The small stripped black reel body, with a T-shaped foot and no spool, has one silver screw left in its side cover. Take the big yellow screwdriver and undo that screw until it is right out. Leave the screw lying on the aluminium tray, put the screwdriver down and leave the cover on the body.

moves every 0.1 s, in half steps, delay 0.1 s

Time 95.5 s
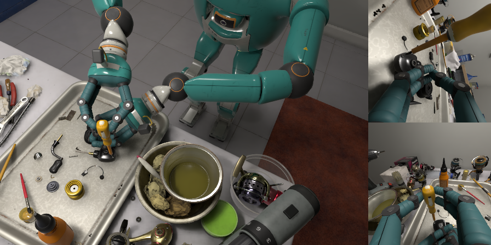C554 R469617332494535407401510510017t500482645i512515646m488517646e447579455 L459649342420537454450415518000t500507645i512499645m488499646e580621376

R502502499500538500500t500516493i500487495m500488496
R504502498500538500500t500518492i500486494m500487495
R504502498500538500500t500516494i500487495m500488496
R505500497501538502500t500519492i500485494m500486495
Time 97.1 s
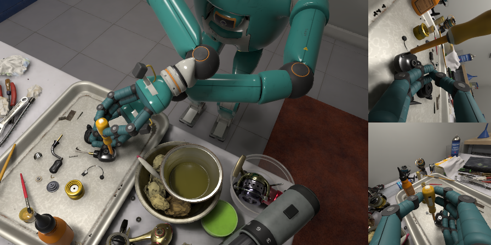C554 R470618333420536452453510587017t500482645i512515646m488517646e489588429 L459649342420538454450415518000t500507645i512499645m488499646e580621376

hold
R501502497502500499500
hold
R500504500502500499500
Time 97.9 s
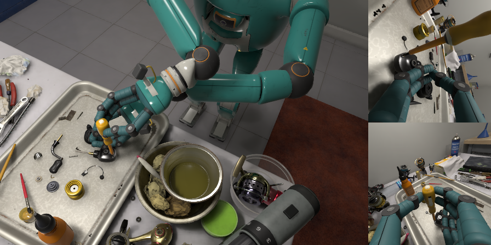C554 R470618333420536453453509588017t500482645i512515646m488517646e489588429 L459649342420537454450415518000t500507645i512499645m488499646e580621376

R500506500
R499506498t500519492i500485494m500485494
Rt500521491i500483493m500484494
Rt500523489i500481492m500482492
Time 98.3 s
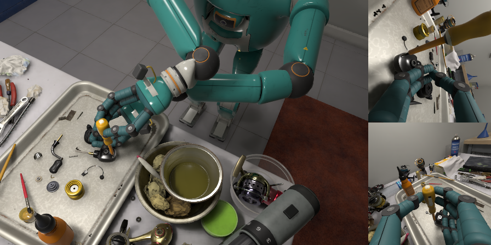C554 R470618333420536453453510588017t500482645i512515646m488517646e489588429 L459649342420537453450415518000t500507645i512499645m488499646e580621376

hold
R499506498502496499500
R497506499502482499500m500482493
R494506501500468500500
R493506504500462500500
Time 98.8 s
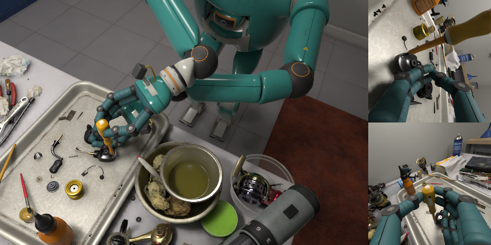C554 R470618332422536448448509585017t500482645i512515646m488516646e485586430 L459649342420537454450415518000t500507645i512499645m488499646e580621376

R495506503502462499500
R494506501502460499500
R494506501502460499500
R495506503502460499500
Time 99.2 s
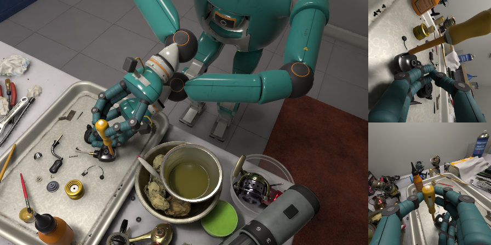C554 R470618332440536429426509567017t500482645i512515646m488516646e469581437 L459649342420537454450415518000t500507645i512499645m488499646e580621376

R496506502502460499500
R494508501502460499500e447494541
R494508501502460499500
R496506500502460499500
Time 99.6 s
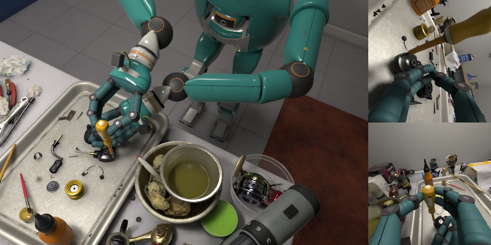C554 R469618333463536414410509543017t500482645i512515646m488516646e457579446 L459649342420537454450415518000t500507645i512499645m488499646e580621376

R493506499500460500500
R495508498500458500500
R496508500503458501500
R496508500503460501500
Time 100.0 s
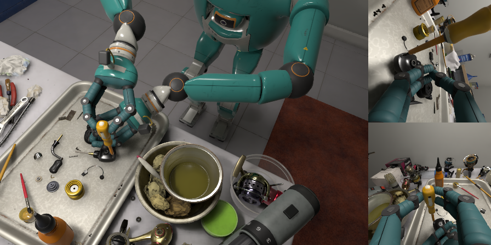C554 R469618332490536407401509514017t500482645i512515646m488516646e448580454 L459649342420537454450415518000t500507645i512499645m488499646e580621376

R495508498502460499500
R495508498500460500500
R495508498500460500500e535464485
R495506498500460500500e534480479
